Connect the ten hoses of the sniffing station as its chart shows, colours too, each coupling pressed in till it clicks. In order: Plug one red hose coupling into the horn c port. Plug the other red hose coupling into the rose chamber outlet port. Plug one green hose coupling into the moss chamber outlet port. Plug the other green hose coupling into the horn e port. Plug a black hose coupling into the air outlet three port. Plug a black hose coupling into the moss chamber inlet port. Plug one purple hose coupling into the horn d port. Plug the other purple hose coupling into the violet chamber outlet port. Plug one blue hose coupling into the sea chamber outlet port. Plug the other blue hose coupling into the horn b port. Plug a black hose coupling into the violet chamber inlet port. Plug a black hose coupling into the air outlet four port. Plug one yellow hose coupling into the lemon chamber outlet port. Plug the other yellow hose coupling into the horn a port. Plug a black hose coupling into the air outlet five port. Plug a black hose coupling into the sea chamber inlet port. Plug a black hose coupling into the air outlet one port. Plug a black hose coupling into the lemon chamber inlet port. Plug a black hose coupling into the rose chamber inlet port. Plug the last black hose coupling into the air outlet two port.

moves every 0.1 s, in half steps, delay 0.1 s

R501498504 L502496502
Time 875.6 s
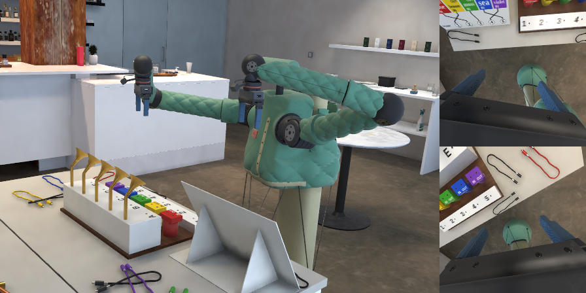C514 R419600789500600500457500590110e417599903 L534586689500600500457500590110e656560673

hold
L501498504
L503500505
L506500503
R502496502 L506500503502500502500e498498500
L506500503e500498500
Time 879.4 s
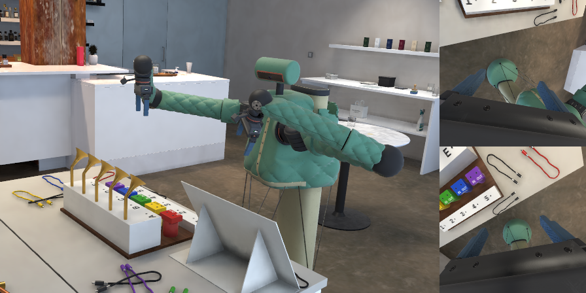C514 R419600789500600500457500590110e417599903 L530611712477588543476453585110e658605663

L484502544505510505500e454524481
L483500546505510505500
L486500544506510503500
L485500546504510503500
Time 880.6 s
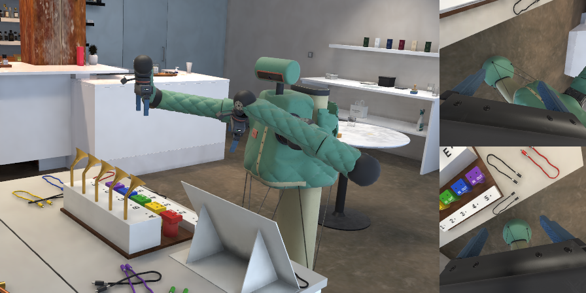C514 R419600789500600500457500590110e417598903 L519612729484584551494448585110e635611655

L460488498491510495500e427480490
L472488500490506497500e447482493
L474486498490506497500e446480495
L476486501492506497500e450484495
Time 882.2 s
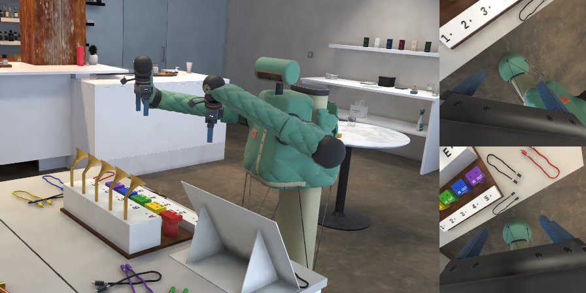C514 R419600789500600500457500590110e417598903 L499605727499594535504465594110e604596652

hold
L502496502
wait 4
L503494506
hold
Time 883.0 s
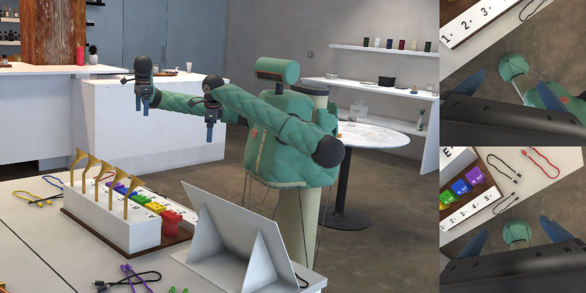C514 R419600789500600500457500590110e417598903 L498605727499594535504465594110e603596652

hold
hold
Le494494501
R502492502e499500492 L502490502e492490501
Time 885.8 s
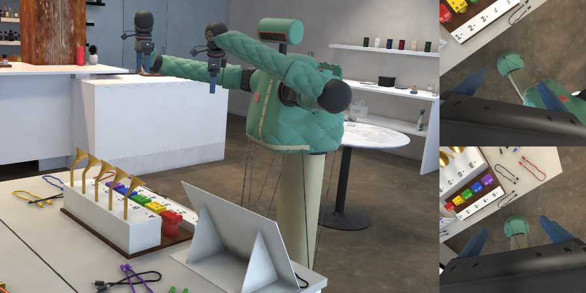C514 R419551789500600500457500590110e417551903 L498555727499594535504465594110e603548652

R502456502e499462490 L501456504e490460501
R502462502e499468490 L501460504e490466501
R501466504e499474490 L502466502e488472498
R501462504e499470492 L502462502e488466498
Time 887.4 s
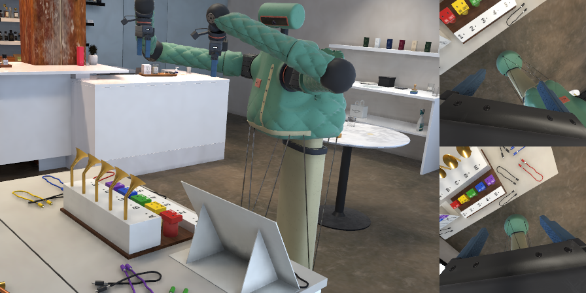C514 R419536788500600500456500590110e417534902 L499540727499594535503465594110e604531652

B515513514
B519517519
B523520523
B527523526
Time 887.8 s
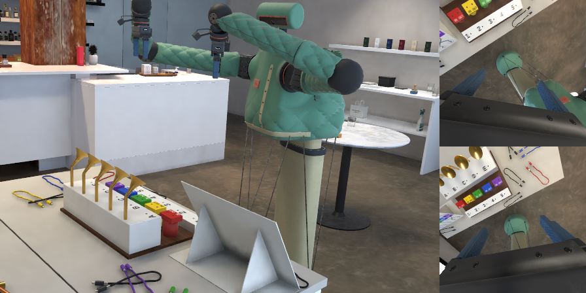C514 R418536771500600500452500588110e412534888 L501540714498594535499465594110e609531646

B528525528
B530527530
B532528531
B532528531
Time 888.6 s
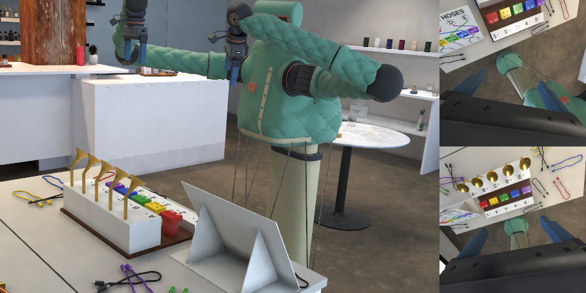C514 R423536712500600501438500579110e397534827 L514541669492594534483465592110e631531621

B522520522
B519516518
B514512514
B509508510
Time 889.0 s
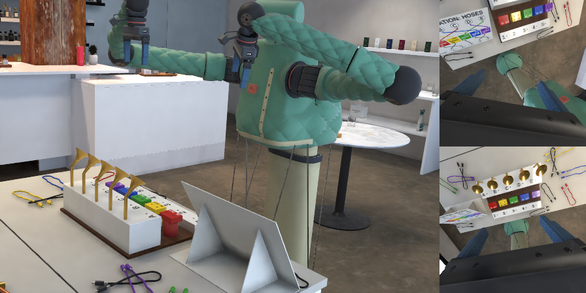C514 R427536692500600501434500575110e394534804 L520541655490594534478465591110e641531612

B505504504
hold
hold
hold
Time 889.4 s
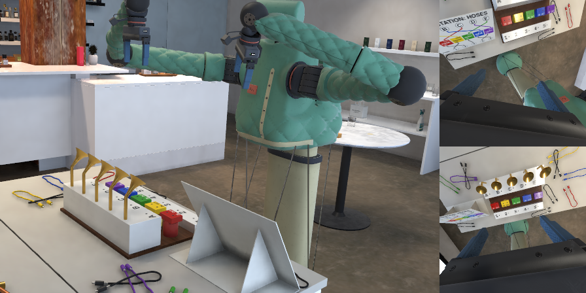C514 R428536688500600500433500574110e393534798 L521540652489594533477465591110e643531610

hold
hold
hold
hold
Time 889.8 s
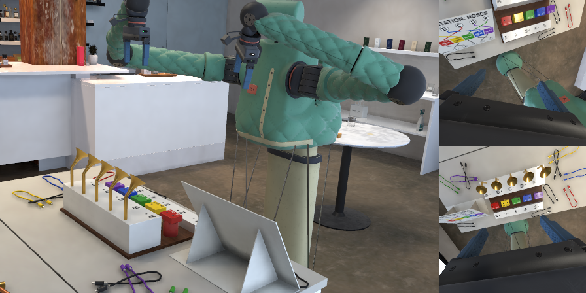C514 R428536688500600500433500574110e393534797 L521540652489594534477465591110e644531610

hold
R496504512498500500500e500498502 L499496506
R494512517496500501460e495498520
R487522524494502503460e492492539
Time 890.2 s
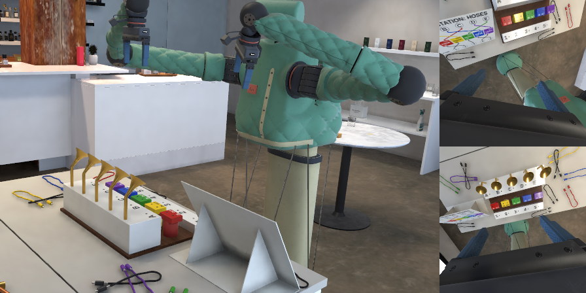C514 R427537689500600500433500574110e393534798 L521540652489594534477465591110e643531610

R479534531492502503460e489488561
R470548544488504502460e488484589 L501498504
R464558554483506504462e489502595
R461566561481508503500e488536599
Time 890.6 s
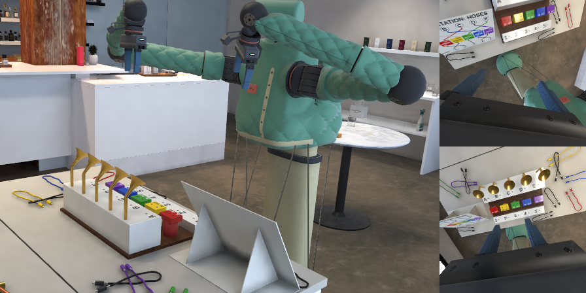C514 R422546695497600493435504576041e391530812 L521541652489594534477465591110e644531610

R459572563481510503500e491558596
R459570561483512504500e495556590
R461572559484514502500e501556591
R462568557484516500500e505564583
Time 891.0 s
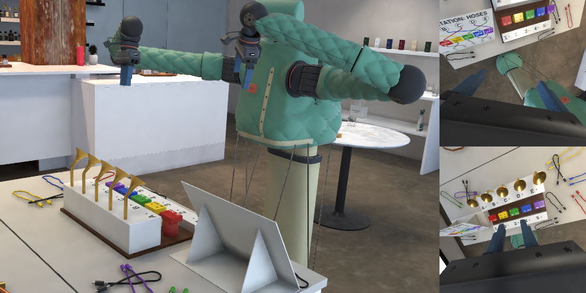C514 R414561707493598481440512579032e389538834 L521541652489594534477465591110e644530610

R462564557486518500500
R464562558486520500500
R463570561484524498500
R461570563484526496500
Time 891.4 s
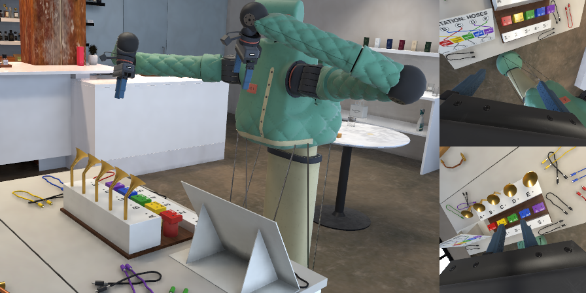C514 R406575719490595471451520585032e391549854 L521541652489594534477465591110e644531610

R459572565485528494500
R459570563485530492500
R459570563483532492500
R461570559483532490500
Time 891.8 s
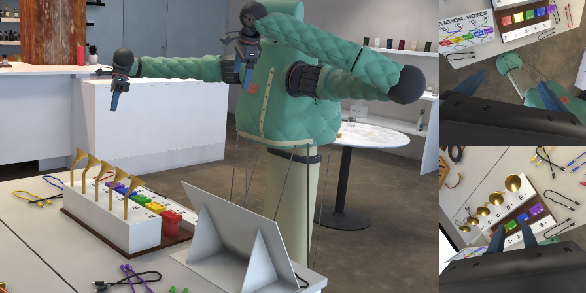C514 R397590731488592463471532590032e397556874 L521540652489594533477465591110e644531610

R466564558486532488500
R461568559486536486500
R461568561486540486500
R461570561484542484500
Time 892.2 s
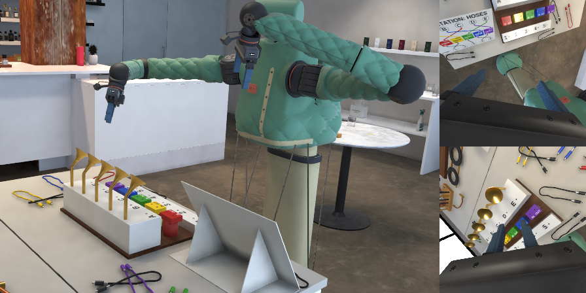C514 R389604743486589457497543590032e405559892 L521540652489594533477465591110e644531610

R461570561485544480500
R463568561485544478500
R466562558485542480500
R464564558485544478500
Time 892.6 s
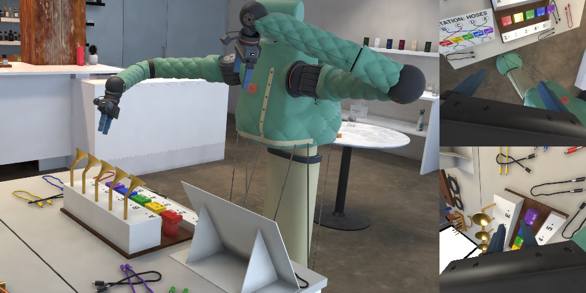C514 R381619756485586452531551581032e413559905 L521540652489594533477465591110e644531610

R464564558485546476500
R466566558485548474500
R466566558486550472500
R466566558486552470500
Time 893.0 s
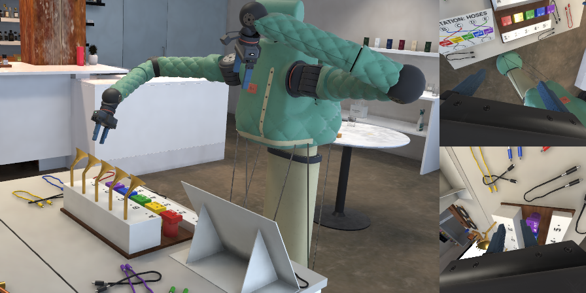C514 R373633767484584448563549560032e419557913 L521540652489594533477465591110e644531610

R466562556486550470500
R468558552488550470500
R471554550488548470500
R473552549488548470500
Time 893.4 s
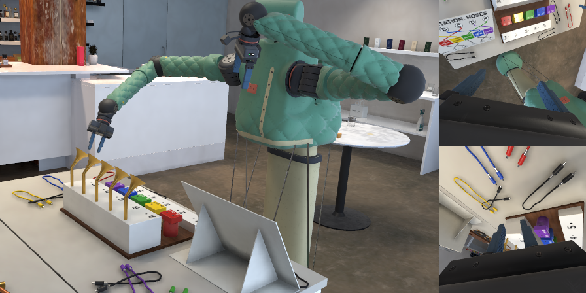C514 R366647778483583446589536527032e422556917 L521540652489594533477465591110e644531610

R473552547488548470500
R476554543490548470500
R476556539490546470500
R484558528491540475500
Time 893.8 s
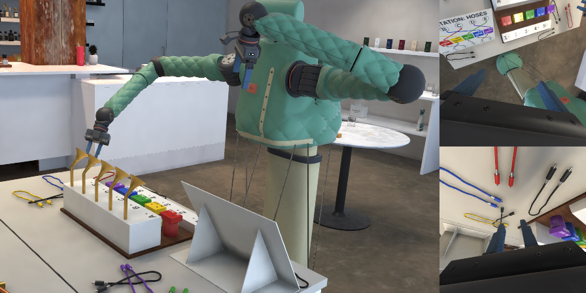C514 R360658788482582446598516493032e423557919 L521540652489594533477465591110e644531610

R489560521493532479500
R496558512494524485500
R499548506497516492500e483522477
R504536501499508496500
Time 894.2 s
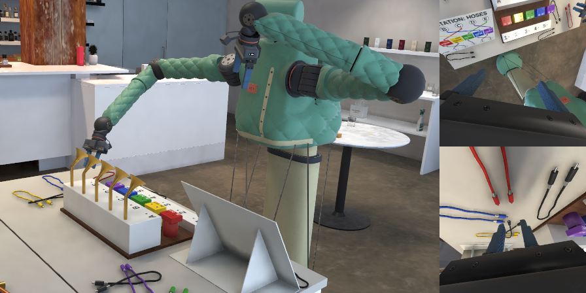C514 R358671792482582445596501471032e422560917 L521540652490594533477465591110e644531610

R500522500
R502510502
R504502501500500500500
hold
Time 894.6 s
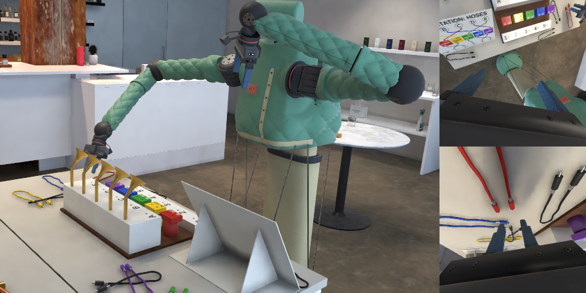C514 R357676792482582445595500469032e421562915 L521540652489594533477465591110e643531610

hold
R502496500
hold
R502500500
R504506499500502500500
R505518497
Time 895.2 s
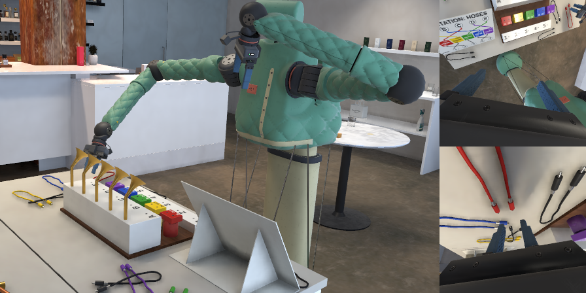C514 R358676792482582445595500469032e421562915 L521540652490594533477465591110e643531610

R507534495502504500500
R507542495502506500500
R505542495
R502536498
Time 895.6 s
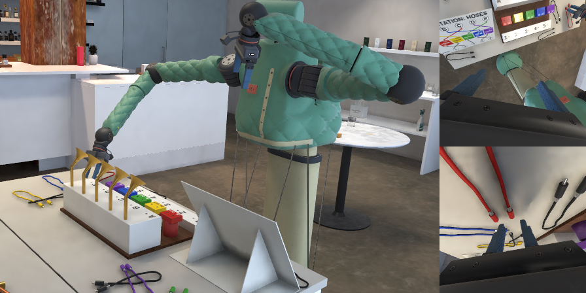C514 R358684791481582446594500466032e419566912 L521540652490594533477465591110e643531610

R504530499500502500500
R504520501
R502510500
R502504500500500502500
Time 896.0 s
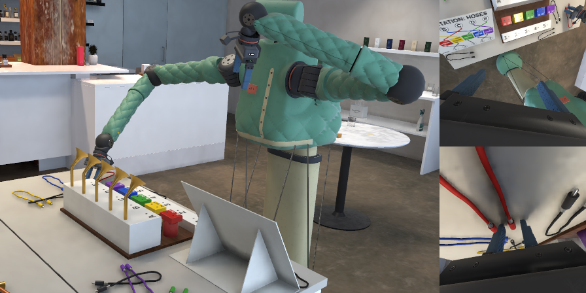C514 R358690791481582447594500465032e418569910 L521540652490594533477465591110e643531610

hold
hold
hold
R502496498500500500468
hold
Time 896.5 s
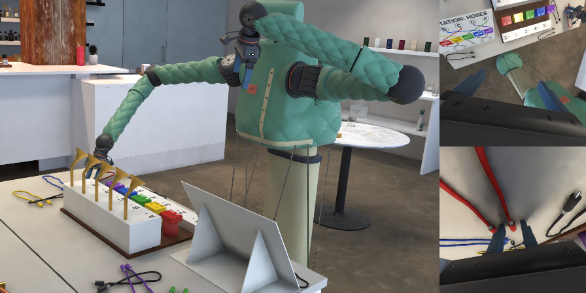C514 R358691791480582446594500465032e418570910 L521540652489594533477465591110e643531610

hold
hold
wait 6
R504494501
R506492499
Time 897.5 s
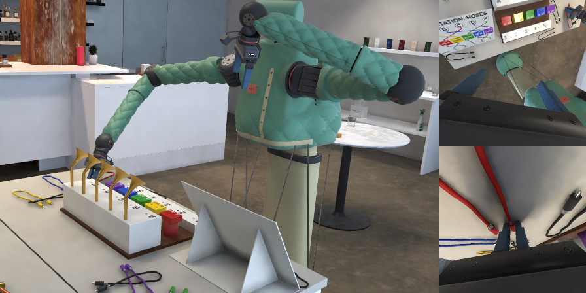C514 R358691791480582446594500465012e418570910 L521540652490594533477465591110e643531610

hold
hold
hold
R502492500 L502500500
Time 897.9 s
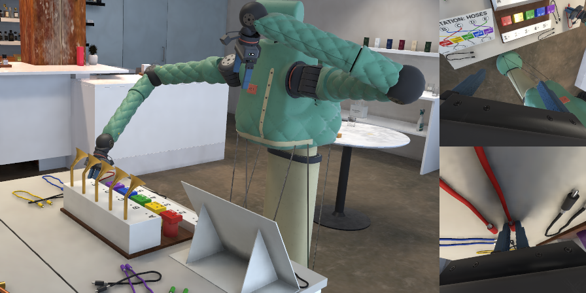C514 R359691790480582446594500465012e418570910 L521540652489594533477465591110e643531610

R502484500 L497504504500500502500
R502474500 L493510507497500504500
R502464500502498502500 L490516511497498504460
R502450500501494504500 L486522512495498503460
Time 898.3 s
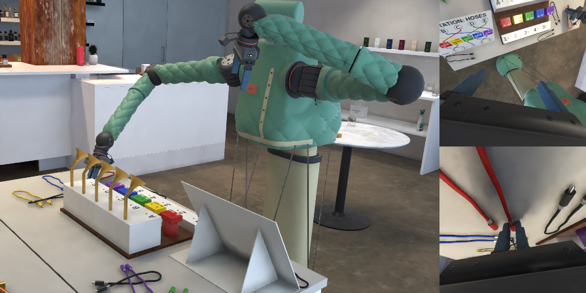C514 R359688791480582446594500465012e418568911 L519542653488594532477466591110e643532610

R504438499503488508500 L480528515495498505460
R502428498504482513500 L473532518493498507460
R502418498506478515500 L471536522493498509476
R502406498507472519500 L466542526492498511500e471508492
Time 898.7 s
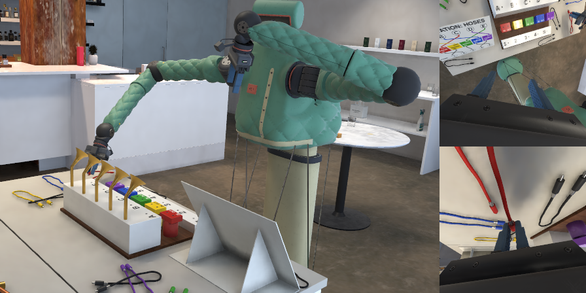C514 R359675790479582447596508475012e420563914 L514549657484595528477468592070e640533609

R502398500509468523500 L462548527492496511500e469506492
R502392498510462528500 L459552531490496511500
R502392500512456530500 L457552530490496513500
R502392498514452532500 L458552528490496513500
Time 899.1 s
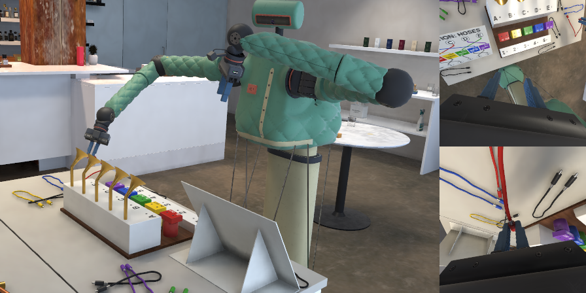C514 R359655790478582447597525499012e424556920 L505559663477595522477473593050e634534607

R502388498513450534500 L457554530490496513500
R502392498513452534500 L457552530490496511500
R505392497513452534500 L457552530490498511500
R507400493513452534500 L457552530490498513500e447512493
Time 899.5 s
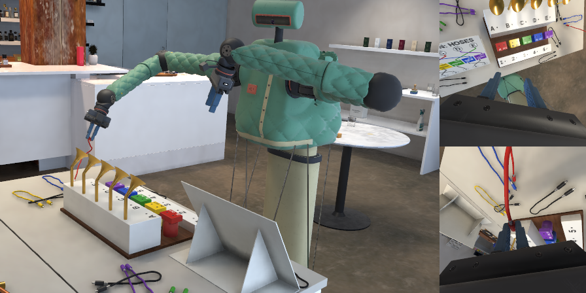C514 R358633790477582447582546535012e429549925 L496570669469594515476477595050e626537605

R512404486515450534500 L457554530490496513500
R519410476515450534500 L460550529490496511500
R525420469515452534500 L462548529490496511500
R530428458515452534500 L460550529490496511500
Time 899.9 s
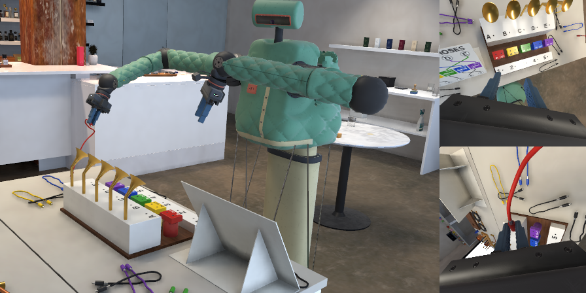C514 R361614787475581447552557564012e431546927 L486581675462592508476482595050e616540604

R537436451515452534500 L457552530490496513500
R542446443516454532500 L457550530490498513500
R547452440514456532500 L459552531490498511500
R552458431516454532500 L459550531490496511500
